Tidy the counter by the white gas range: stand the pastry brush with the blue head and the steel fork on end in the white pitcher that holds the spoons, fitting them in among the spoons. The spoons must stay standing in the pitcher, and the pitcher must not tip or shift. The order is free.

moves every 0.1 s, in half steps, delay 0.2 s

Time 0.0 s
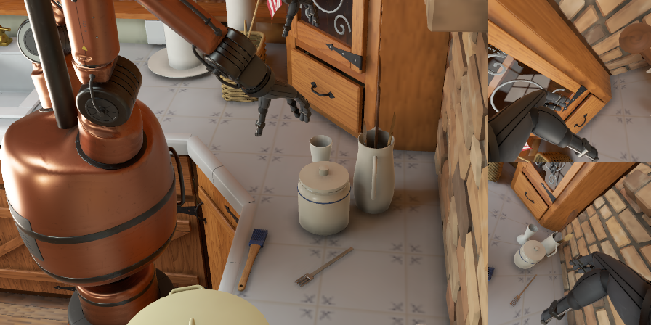C535 R504672529500600500583500556081t513490603i518589604m503590605r489590602e425580523 L524672642501600500417501444081t513510603i518411604m503411605r489410602e429601625

hold
Rm500499500
Ri498500500m500484499r500491501
Ri496500500m500463488r500464495
R500500500i496500500m501452468r502446473
Ri497500500m502463463r502455456
Rm502483472r502478459
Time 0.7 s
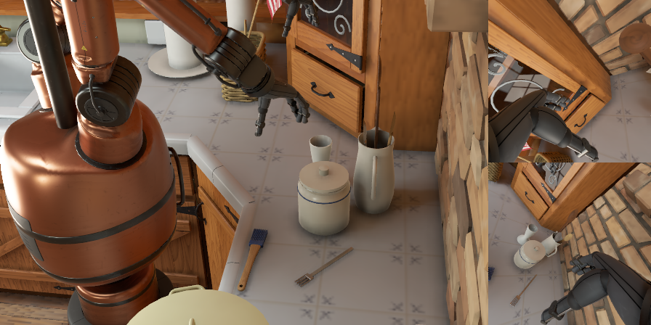C535 R504672529500600500583500556074t513490603i515589604m503564600r489567602e425580522 L524672642501600500417501444081t513510603i518411604m503411605r489410602e429601625

Rr501496477 L498498500
Rm500498494
Rm500499496r500500497
hold
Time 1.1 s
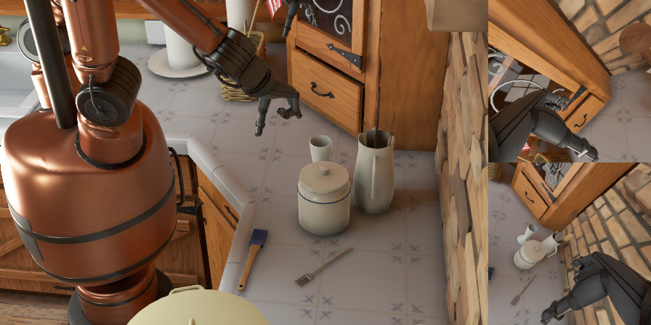C535 R504672529499600500583500556061t513489603i513589604m505537567r491533558e425580522 L524672642501600500417501444081t513510603i518411604m503411605r489410602e429601625

Re505496514
Re509494523
Re511494523
Re509496521
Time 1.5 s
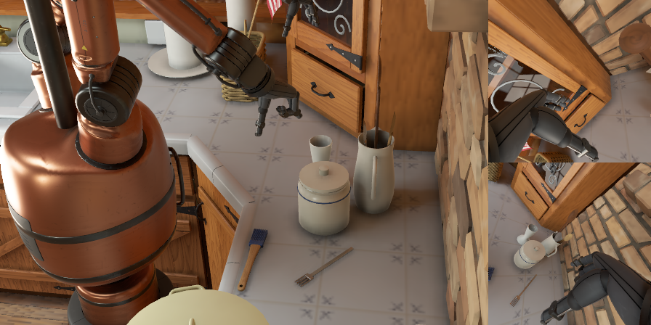C535 R504672529500600500583500556061t513489603i513589604m505536563r491533555e426580524 L524672642501600500417501444081t513510603i518411604m503411605r489410602e429601625

Re509496521 L500500500
Re509496523
Re511496523
Re511496523
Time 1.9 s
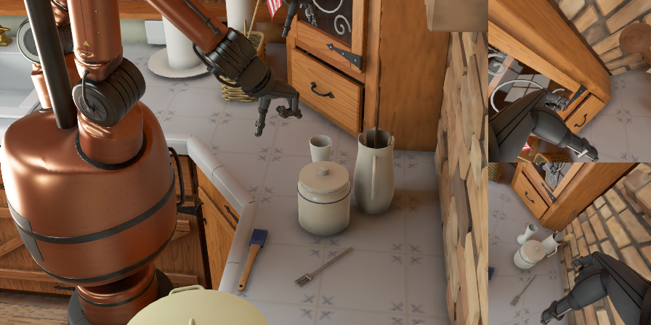C535 R504672529499600500583500556061t513489603i513589604m505536563r491533555e428579528 L524672642501600500417501444081t513510603i518411604m503411605r489410602e429601625

R500498500e511496523
Re513498525
R498498500e512498527
Re514498529
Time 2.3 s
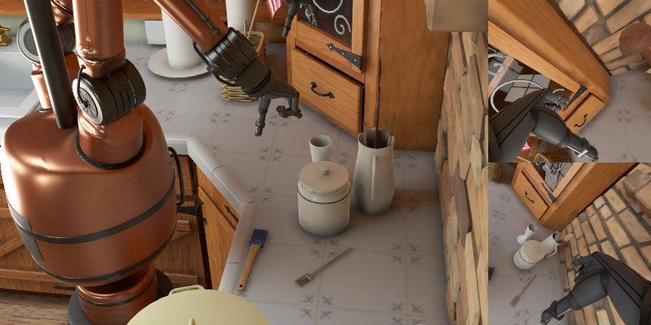C535 R504672529499600500583501556061t513489603i513589604m505536563r491533555e431578535 L524672642501600500417501444081t513510603i518411604m503411605r489410602e429601625

Re516500529
R500498500e518502531
Re520502535
R500498500502500498500e524504539
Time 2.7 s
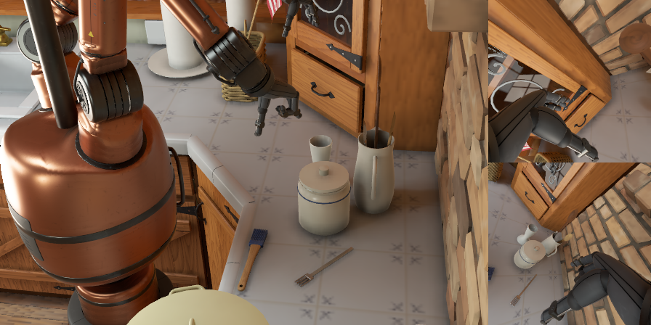C535 R503672529499600500583501556061t513489603i513589604m505536563r491533555e433578540 L524672642501600500417501444081t513510603i518411604m503411605r489410602e429601625

R500502498t500507501i499493501e522504529
R506506494502504500500t500511498i499489497e514502501 L498498504
R515514487502510502500t500512495i500487493e506502466 L496498506
R523526475504518502500t500512489i500487487e506504434 L491500510
